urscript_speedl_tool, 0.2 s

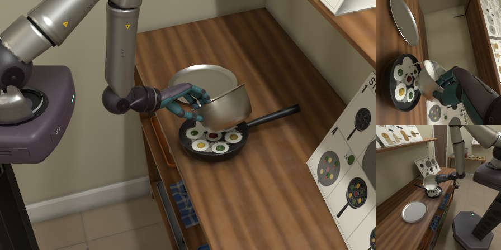R -40 987 1283, 70 70 -15, 48 -30 83, 0, tips 16 40 124, 23 52 125, 4 53 125, -12 58 121, -26 68 109. Camera 1120, -5 62 78, 100 7 0

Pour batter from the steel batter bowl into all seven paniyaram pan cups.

speedl(in_tool([-0.005, -0.005, 0.007, -0.05, 0.28, 0.17]), a=5)
rq_move(255)
set_thumb([0.000, 0.000, 0.000])
set_index([0.000, 0.000, 0.000])
set_middle([0.000, 0.000, 0.000])
set_ring([0.000, 0.000, 0.000])
set_little([0.000, 0.000, 0.000])
